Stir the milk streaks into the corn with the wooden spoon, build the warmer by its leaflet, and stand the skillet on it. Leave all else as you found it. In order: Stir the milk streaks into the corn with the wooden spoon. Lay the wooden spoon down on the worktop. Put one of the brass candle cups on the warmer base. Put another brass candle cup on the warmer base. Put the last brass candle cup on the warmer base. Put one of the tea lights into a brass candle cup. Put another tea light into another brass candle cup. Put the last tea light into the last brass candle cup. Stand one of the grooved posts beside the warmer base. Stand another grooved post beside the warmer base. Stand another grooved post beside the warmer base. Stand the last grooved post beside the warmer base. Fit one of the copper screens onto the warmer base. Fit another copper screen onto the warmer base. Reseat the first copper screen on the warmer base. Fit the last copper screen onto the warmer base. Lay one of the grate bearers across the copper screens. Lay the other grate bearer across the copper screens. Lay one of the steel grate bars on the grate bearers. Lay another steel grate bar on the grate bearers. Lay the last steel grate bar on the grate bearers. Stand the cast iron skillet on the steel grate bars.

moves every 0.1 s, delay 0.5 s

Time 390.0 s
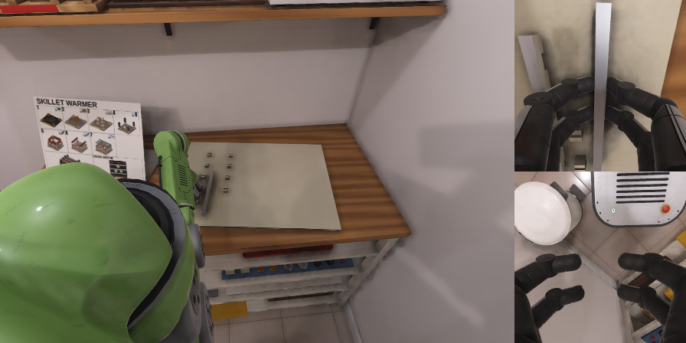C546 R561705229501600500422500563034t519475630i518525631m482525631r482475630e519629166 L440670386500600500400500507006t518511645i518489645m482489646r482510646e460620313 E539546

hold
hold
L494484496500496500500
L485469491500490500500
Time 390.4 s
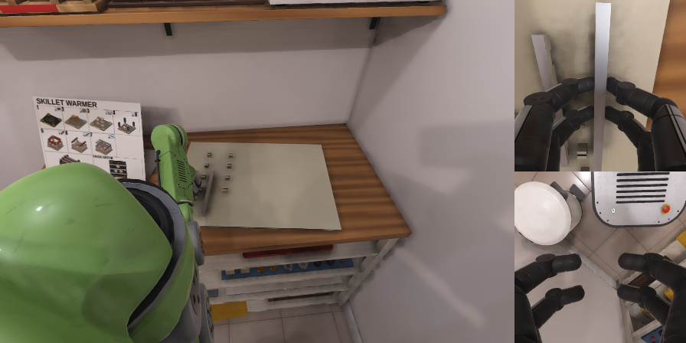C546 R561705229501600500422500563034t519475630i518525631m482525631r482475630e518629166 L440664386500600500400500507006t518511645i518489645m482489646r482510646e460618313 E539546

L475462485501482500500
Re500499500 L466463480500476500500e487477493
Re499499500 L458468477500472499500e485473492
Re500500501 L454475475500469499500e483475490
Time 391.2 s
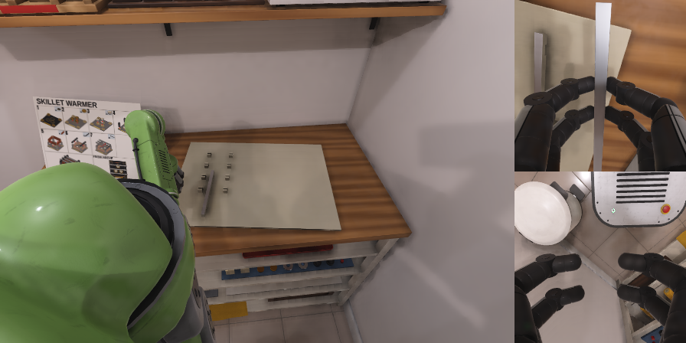C546 R561705229501600500422500563034t519475630i518525631m482525631r482475630e518629166 L425648378500600501404500472006t518511645i518489645m482489646r482510646e455608311 E539546

L450498473500465501500e478498495
L451498473500465501500
L452498473500466501500
L452499474500467501500
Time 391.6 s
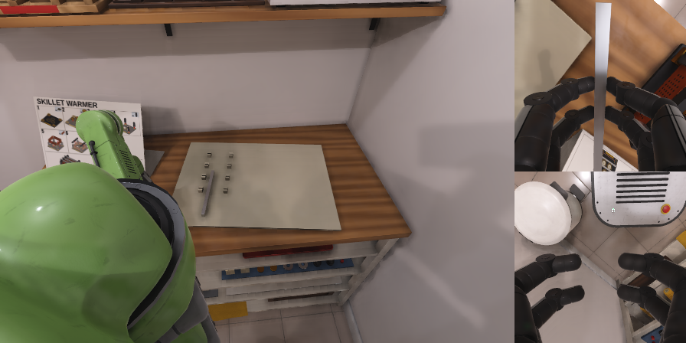C546 R561705229501600500422500563034t519475630i518525631m482525631r482475630e519629166 L404645367501600500429501429006t518511645i518489645m482489646r482510646e447604307 E539546

L457501477500471501500
L466503481500476501500
L480507488500485501500
L492509495500494501500
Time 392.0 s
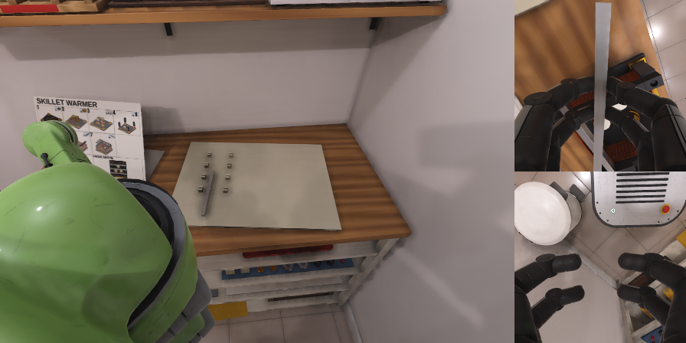C546 R562705229501600500422500563034t519475630i518525631m482525631r482475630e519629166 L383644356501600500474501403006t518511645i518489645m482489646r482510646e436603305 E539546

L499507498500498501500
hold
hold
L502498500500501501500
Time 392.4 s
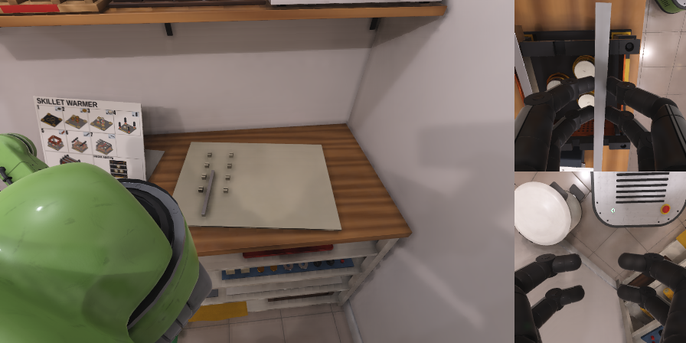C546 R562705229501600500422500563034t519475630i518525631m482525631r482475630e519629167 L368647348501600500510500400006t518511645i518489645m482489646r482510646e428604304 E539546

hold
hold
L501499499500500501500
hold
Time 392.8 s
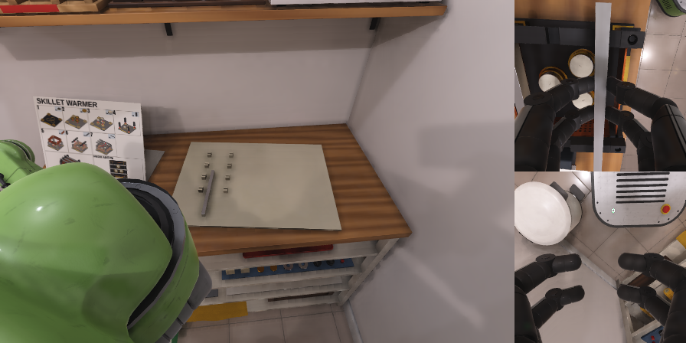C546 R562705229501600500422500563034t519475630i518525631m482525631r482475630e519629166 L367649348501600500512500401006t518511645i518489645m482489646r482510646e427606304 E539546

L501501499500500501500
L501503499
L501505499
L501505500
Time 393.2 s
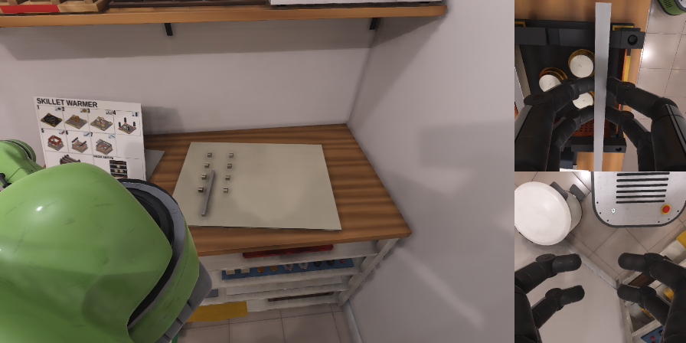C546 R562705229501600500422500563034t519475630i518525631m482525631r482475630e519629166 L367649348500600500511500401006t518511645i518489645m482489646r482510646e428606304 E539546

L501505500
L501505500
hold
L501500500i500529484m500529484r500471483
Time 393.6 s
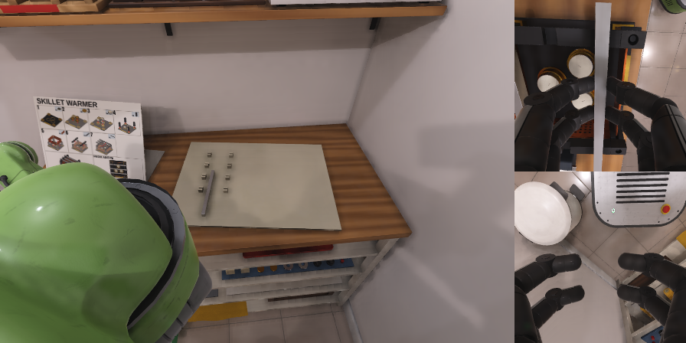C546 R562705229501600500422500563034t519475630i518525631m482525631r482475630e519629167 L367651347499600500511500401006t518511645i518489645m482489646r482510646e428608304 E539546

hold
hold
L501499499t500490495i500515493m500515493r500484492
Lt500501500i500501500m500501500r500499500
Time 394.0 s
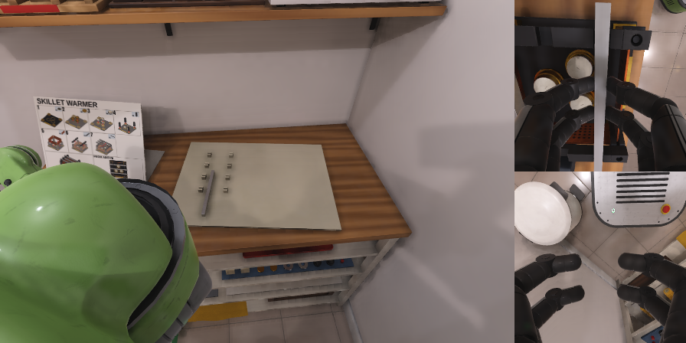C546 R562705229501600500422500563034t519475630i518525631m482525631r482475630e519629167 L367653348499600500511500401006t518511645i518489645m482489645r482511646e428609304 E539546

Li500499500m500499500r500501500
Lt500501500i500499500m500499500r500501500
Lt500501500i500499500m500499500r500501500
L501500500t500502500i500498500m500498500r500502500
Li500498499m500498499
hold
Lt500501500i500499500m500499500r500503500
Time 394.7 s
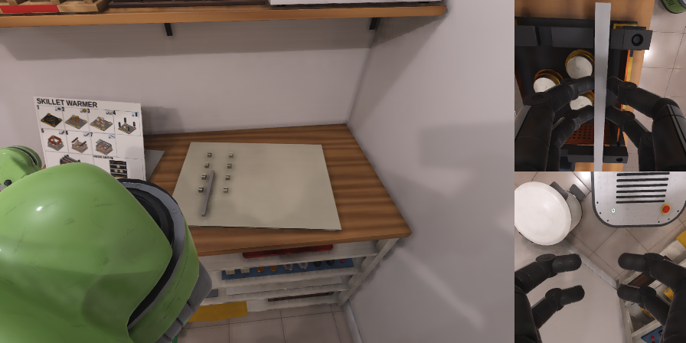C546 R562705229501600500422500563034t519475630i518525631m482525631r482475630e519629167 L367653348499600500511500401010t518513646i518486646m482486646r482513646e428609304 E539546

Lt500502501i500498501m500498501
hold
hold
L501486501500501500500t500503500i500498500m500498500r500502500
L503473504500503500500r500502500
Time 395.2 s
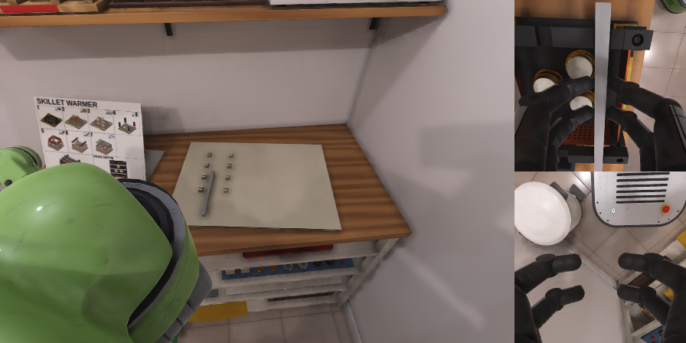C546 R562705229501600500422500563034t519475630i518525631m482525631r482475630e519629167 L367654348499600500511500401014t518515646i518485645m482484645r482515646e428610304 E539546

L509471515500508500500
L517477528499515500500
L524486539499521500500
L530495544500524499500e509489521
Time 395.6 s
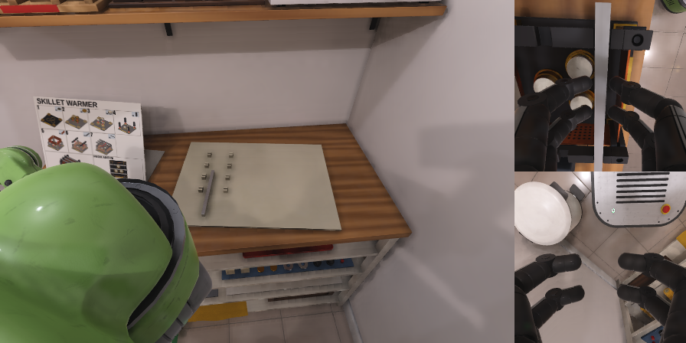C546 R562705229501600500422500563034t519475630i518525631m482525631r482475630e519629167 L367652348499600500511500401018t518517647i518483646m482483646r482517646e428608304 E539546

L536499543500526499500e514493520
Re501499500 L540499540501527500500e517495517
L544500535501526500500
L547499530501526500500
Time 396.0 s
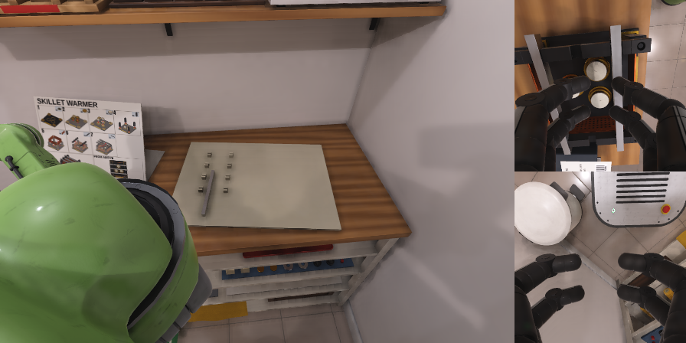C546 R562705229501600500422500563034t519475630i518525631m482525631r482475630e519629167 L373642359499600500490499400021t518519647i518482646m482482646r482519646e429601311 E539546

L550498523500526500500
L553499517500526500500
L554499511500526499500
L555499505500525499500
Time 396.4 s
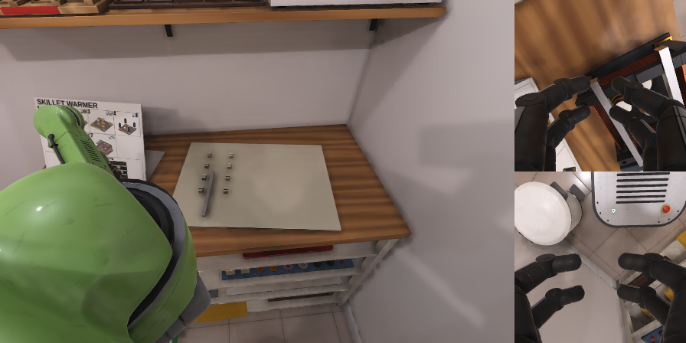C546 R562705229501600500422500563034t519475630i518525631m482525631r482475630e519629166 L389643376500600500453500412022t518519647i518482646m482481646r482519646e436599318 E539546

L556500498500525499500
L555503492500524499500
L552509487500523499500
L550516483499523499500
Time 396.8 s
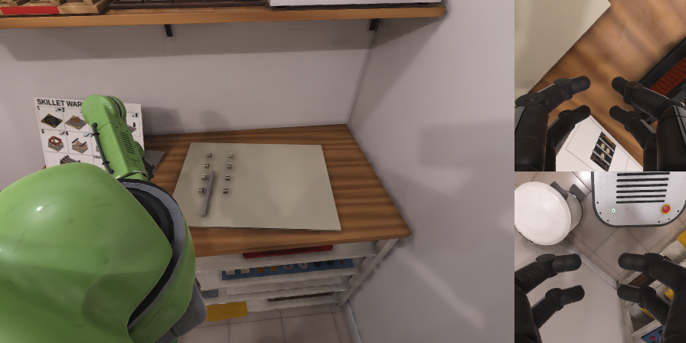C546 R561705229501600500422500563034t519475630i518525631m482525631r482475630e519629166 L412642385499600500422499437022t518519647i518482646m482481646r482519646e447600319 E539546

L546524480499522499500e521514475
L541529479499520499500e517516474
L531527482500516499500e513515477
L521522486500511499500
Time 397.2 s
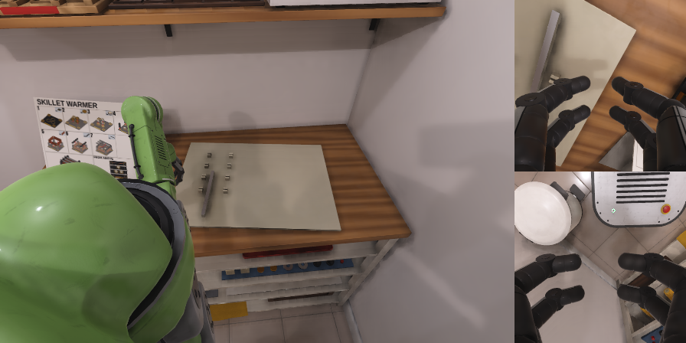C546 R561705229501600500422500563034t519475630i518525631m482525631r482475630e518629166 L435644383499600501405500469022t518519647i518482646m482481646r482519646e458603312 E539546

L511512492
hold
L500501500500500500500
hold
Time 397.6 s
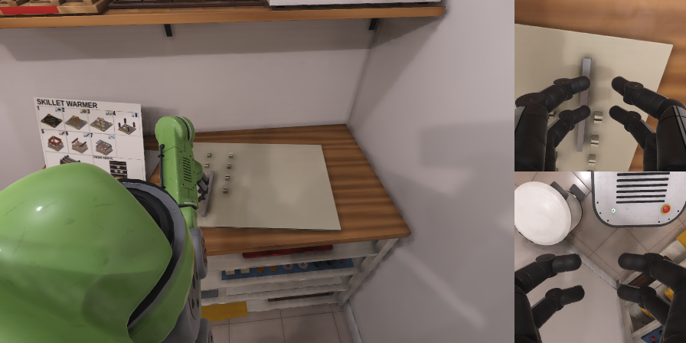C546 R561705229501600500422500563034t519475630i518525631m482525631r482475630e518629166 L452655375500600500400500499022t518519647i518482646m482481646r482519646e466609301 E539546

hold
L501506511
L501513523
L501516529
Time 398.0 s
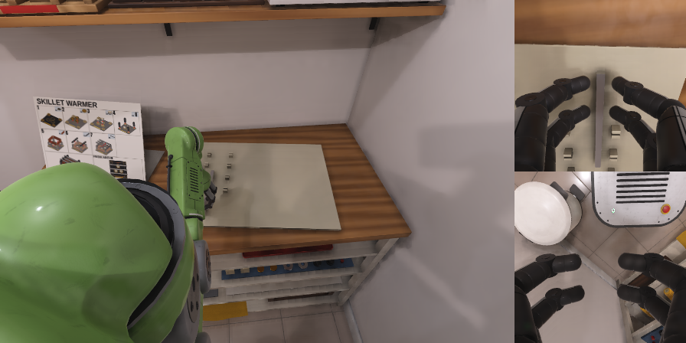C546 R561705229501600500422500563034t519475630i518525631m482525631r482475630e518629166 L455658373500600500400500503022t518519647i518482646m482481646r482519646e467611299 E539546

L501516528
L501517520
L501518510
L501512502501501500500
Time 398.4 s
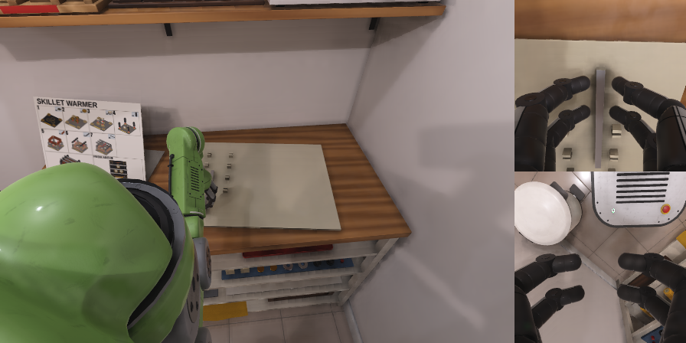C546 R561705230501600500422500563034t519475630i518525631m482525631r482475630e518629167 L455661378500600500400500503022t518519647i518482646m482481646r482519646e467612304 E539546

L501505499
L501501499501500500500
L500500499
hold
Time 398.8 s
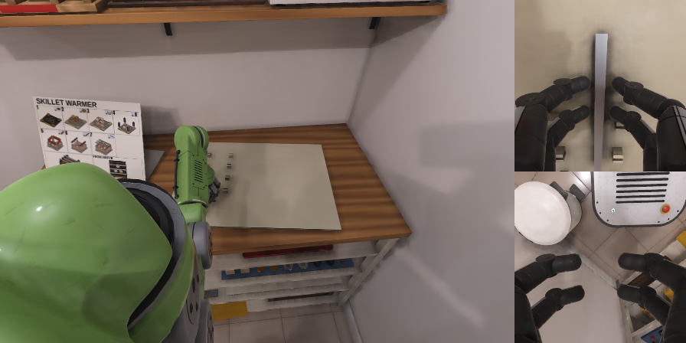C546 R561705229501600500422500563034t519475630i518525631m482525631r482475630e518629166 L456669386500600499400500503022t518519647i518482646m482481646r482519646e466614311 E539546

Lt500497500i500502500m500502500r500498500
Lt500495500i500504500m500504500r500496500
hold
Lt500495500i500504500m500504500r500496500
